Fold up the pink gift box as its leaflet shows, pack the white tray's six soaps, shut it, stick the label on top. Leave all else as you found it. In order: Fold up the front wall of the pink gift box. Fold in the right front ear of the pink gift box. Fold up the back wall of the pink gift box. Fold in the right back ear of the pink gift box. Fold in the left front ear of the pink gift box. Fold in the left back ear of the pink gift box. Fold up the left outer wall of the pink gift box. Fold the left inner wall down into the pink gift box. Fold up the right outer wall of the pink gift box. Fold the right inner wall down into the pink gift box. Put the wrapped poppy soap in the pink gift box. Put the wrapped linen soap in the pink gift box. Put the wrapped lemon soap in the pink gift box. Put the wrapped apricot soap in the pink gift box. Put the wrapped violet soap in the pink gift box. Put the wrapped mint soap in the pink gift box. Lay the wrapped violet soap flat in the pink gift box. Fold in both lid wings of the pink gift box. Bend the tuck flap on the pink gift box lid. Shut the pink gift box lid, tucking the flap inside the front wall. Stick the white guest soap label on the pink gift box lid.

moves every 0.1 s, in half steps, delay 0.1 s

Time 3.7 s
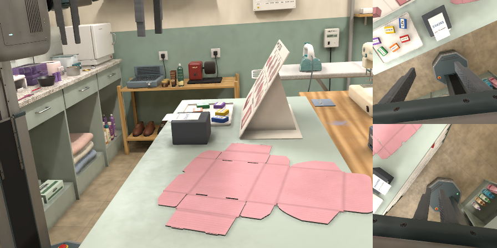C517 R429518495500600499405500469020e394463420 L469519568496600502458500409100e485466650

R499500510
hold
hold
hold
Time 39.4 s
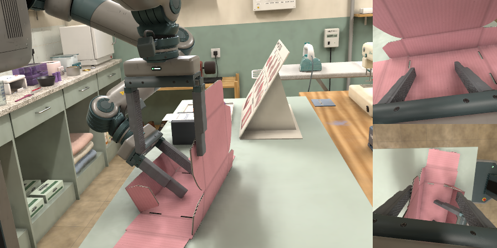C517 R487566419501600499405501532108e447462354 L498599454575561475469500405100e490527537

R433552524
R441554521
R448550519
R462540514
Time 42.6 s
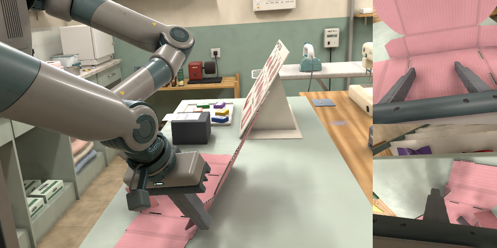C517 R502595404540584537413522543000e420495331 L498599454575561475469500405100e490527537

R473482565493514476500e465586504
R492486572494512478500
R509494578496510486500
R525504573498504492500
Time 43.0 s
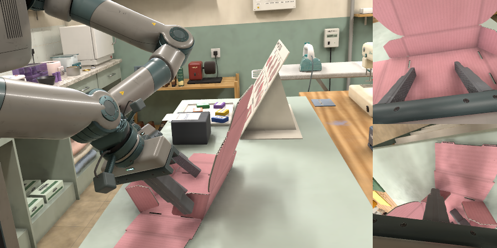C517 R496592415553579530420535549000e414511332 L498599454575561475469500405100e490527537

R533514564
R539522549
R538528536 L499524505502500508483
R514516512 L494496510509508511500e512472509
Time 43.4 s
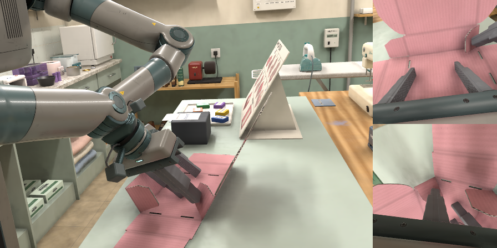C517 R501594425555578529421537549000e420516337 L498599454575561475469500405100e490527537

R477496488 L490450518516518516465e532428523
R451482453501500502500e453468456 L490414534528538520500e551368551
R445478416502496508500 L488394554539562526466e555316588
R451452418502494508500 L480410580543582530500e539292624
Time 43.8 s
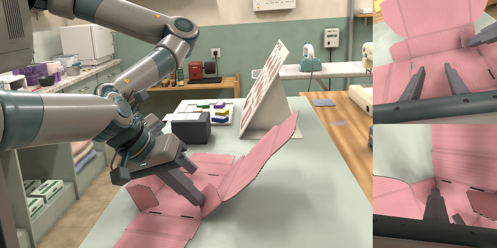C517 R499594422555579529421536549000e416513334 L497591457566570473455507411036e497509544

R453414449499492505523 L472430598542592531479e515288642
R461400497480474502500e482446474 L456458603534598529500e491314641
R475416536454444502531e571406518 L438488600523602526500e476346617
R490450553441426503500e616402547 L431508583512594523500
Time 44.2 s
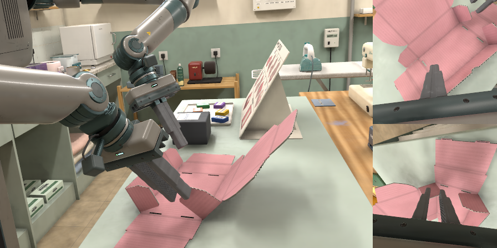C517 R492583413551581531417535544023e410503327 L493581471539585465419514444000e499483562

R501474553442424504500e635396566 L438520567504580519500
R505490548450432506500 L448522554499568514500
R507496543457440507522 L453524546498560513500e490460515
R504498537466448506500 L465522539496550509500e490486522
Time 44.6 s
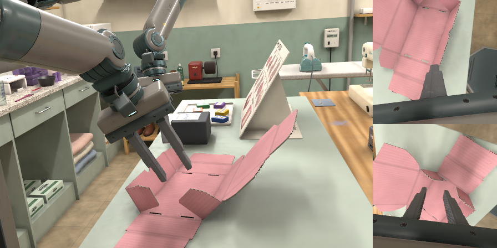C517 R491577422538590522409540494044e429488336 L482584484509590457401506492000e495467574

R503498533473456505500 L479524536495538508500e489510532
R502498531478462506500 L493526535494530506500e488522535
R503498528481464507500 L496528533493526504500e489526532
R505498527481464507500 L498528532495526503500e490526527
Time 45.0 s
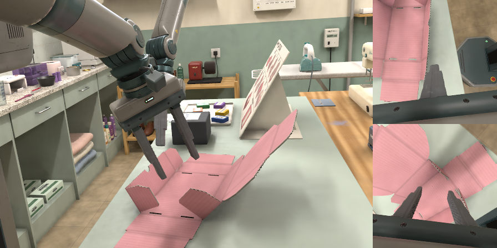C517 R492577428530594515414533462066e441480346 L478588490493589454402501518000e493467580

R505502527479460508521 L497526530494526501500e492524521
R506512541472438512500 L498516520e496514509
R508528549464414517514 Le500504500
R508556544464408521500
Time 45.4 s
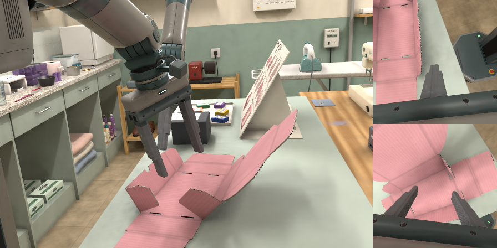C517 R494577433522597509426523437087e450475356 L478592496485587453405500532000e491472585

R507578531470418520500
R503590517483448515500
R500588507492474507500
R496572500
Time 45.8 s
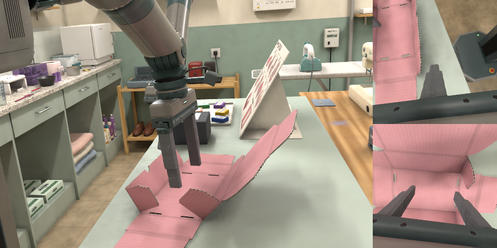C517 R495589440508600498464501407100e461477374 L478593496484587453405500532000e491472585

R497556499
R499542498 L495500499
R498534501
R497526499
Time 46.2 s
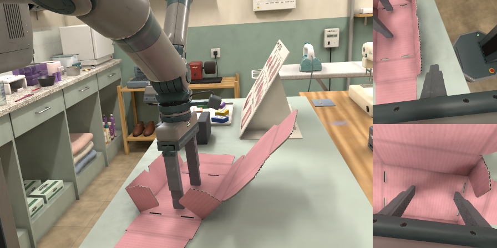C517 R495601440507600497467500406100e463486377 L478593496484587453405500532000e490472585

R497528499
R497530499
hold
hold
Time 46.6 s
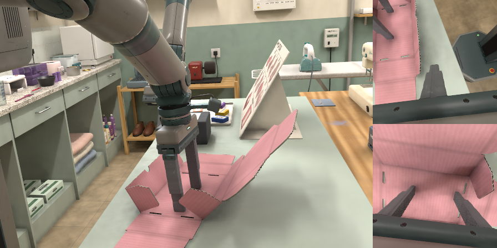C517 R495602440507600497467500406100e463487377 L478593496484587453405501532000e491472585

hold
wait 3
L501498497
L502498496
hold
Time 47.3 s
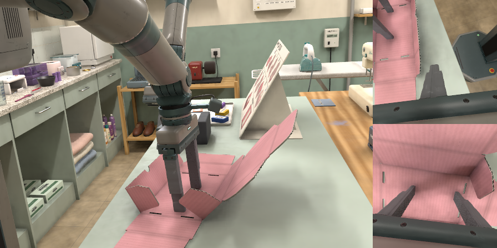C517 R495602440507600498467500406100e463487377 L478593496484587453405501532000e491472585

hold
hold
L506524475499502503500e507540489
Re500520504 L517544458e510570485
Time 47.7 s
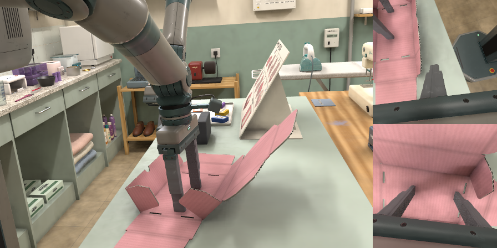C517 R495602440507600498467500406100e463487377 L478593496484587453405501532000e491472584

L545532462e499576503
L571500479e483564531
L581474480e481550535
L569472468e491546512
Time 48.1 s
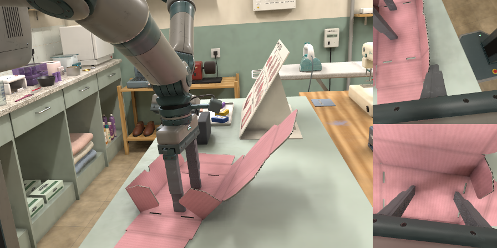C517 R495602440506600498467500406100e463487378 L485597490483587453406499533000e491482585

L552476446e508530479
L533482431
L513492427
L496500430
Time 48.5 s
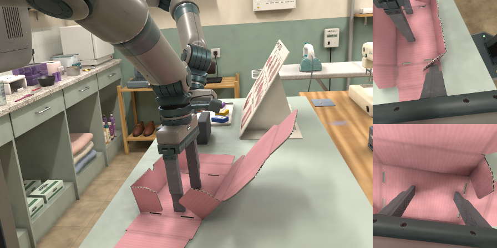C517 R495602440507600498467500406100e463487377 L494593483482586453406499534000e491488583

L482506439
L470512446e519504447
L460516456
L461518470
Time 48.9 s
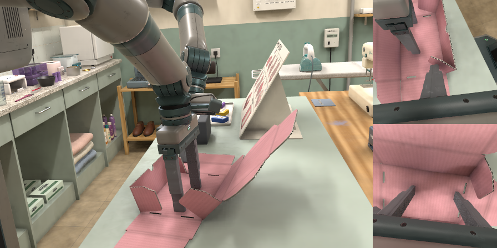C517 R495602440507600498467500406100e463487377 L492594472483587453406499533000e495489574

L496510498
L535498528
L552488564
L547486591e469492581
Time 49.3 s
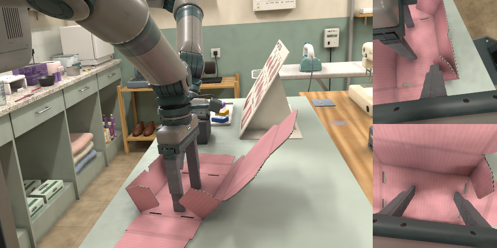C517 R495602440507600498467500406100e463487377 L490596470483587453406500533000e496490572

L562490596498498497500e466494580
L588494585499496494500
L614500558498494492500
L629504533498494492500
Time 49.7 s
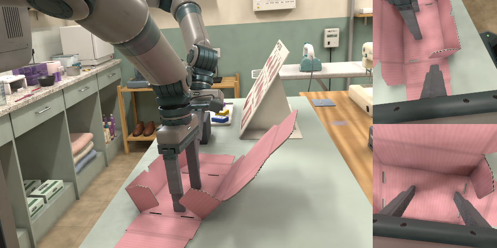C517 R495602440507600498467500406100e463487377 L502594485485586452405502532000e490489585

L634508506497494490500e507530477
L636510482498494489500e518528452
L626514453498494489500e528530425
L608518431498494489500e530536410
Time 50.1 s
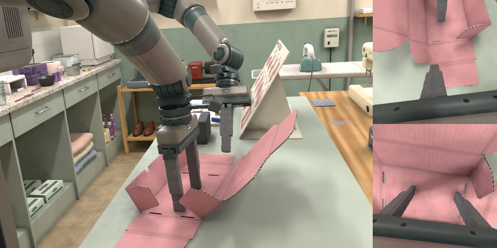C517 R495602440507600498467500406100e463487377 L524595488491586450405507529000e490494584

L565522426498494492500e525530420
L523522428
L493522434
L482516446500498496500
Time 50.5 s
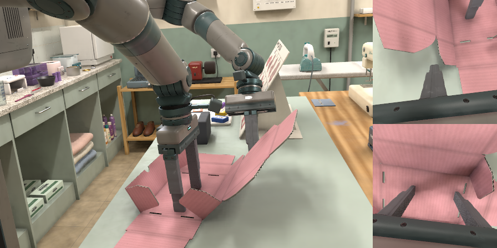C517 R495602440506600498467500406100e463487377 L537599476496586448404511526000e495500568

L466494494499496491500
L451472543495492484500e486440571
L445464552494490482500
L443472529494490485500
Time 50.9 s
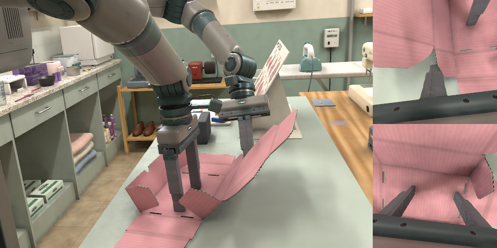C517 R495602440506600498467500406100e463487377 L533598474501585448404516524000e495496571

L448480503496492489500
L448482491497494490500e493480520
L449486481496492489500e482530536
L451488473494490485500e470576548
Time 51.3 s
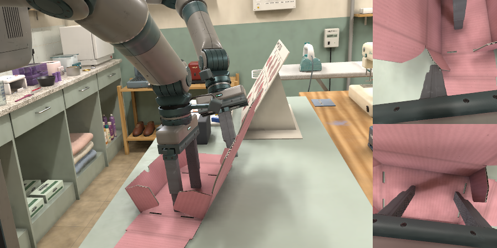C517 R495602440507600498467500406100e463487377 L524593477512583445405525518000e494486578

L457488463493490484500e466600541
L466490450494492485500e478588513
L474498436497494490500
L483510429497496495500
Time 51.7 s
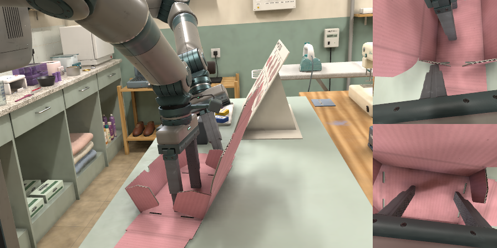C517 R495602440507600498467500406100e463487377 L516592472522580444407534512000e489500585

L493520430
L503528442
L509526460
L497510499
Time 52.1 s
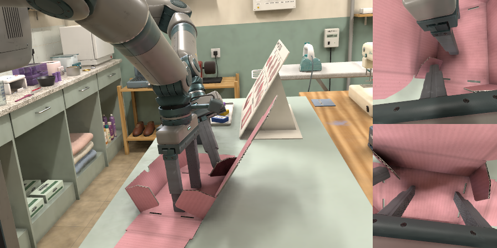C517 R495602440507600498467500406100e463487377 L514594461525579443407536510000e490508577

L490488541
L501478583502504503500
L521478606503504510500
L521476618507492519500e489408564
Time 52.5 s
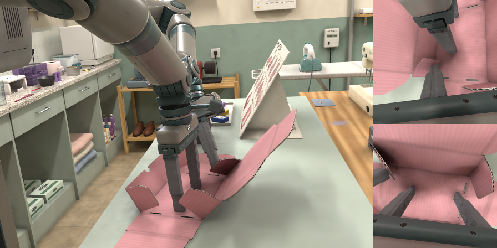C517 R495602440507600498467500406100e463487377 L513594465524579443407536510000e489507581

L507472617508474530500
L495470605515446545500
L491474591522422557500
L494478580529406560500
